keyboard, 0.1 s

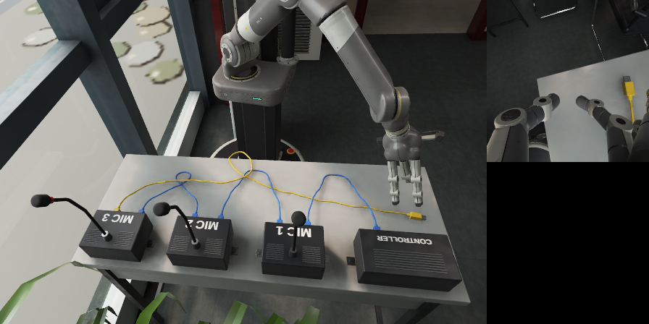R 462 762 614, 47 88 -7, -39 14 -91, 27, tips 0 -26 175, 30 124 157, 0 24 178, -30 123 159. Base. Camera 831, -6 74 67, 100 8 0

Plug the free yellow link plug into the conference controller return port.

> d10 f1 s5
